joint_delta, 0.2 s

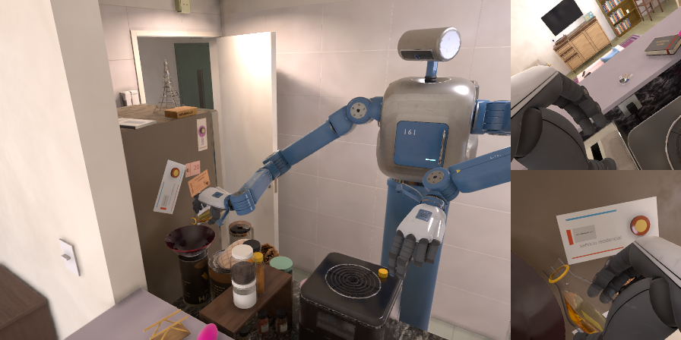R joints 12 54 -16 94 -16 -115 85, 550 -803 1269, -26 -54 -80, -2 -83 56, 55, tips 23 27 177, 30 102 178, 6 105 178, -17 104 172, -40 101 155. L joints 105 31 -126 125 27 -63 112, 683 27 1347, 23 -9 -97, -96 17 -24, 47, tips 21 -32 177, 34 -100 178, 9 -100 178, -14 -57 94, -30 -56 84. Torso joints 788. Camera 1602 94 1957, -81 -48 -34, -50 87 -3

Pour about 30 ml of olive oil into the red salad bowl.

R497502500505501501499485t500529493i499484496m500490497r500497499l500500500 L497504502499487496505501t500501500i500500500m500500500r500500500l500500500
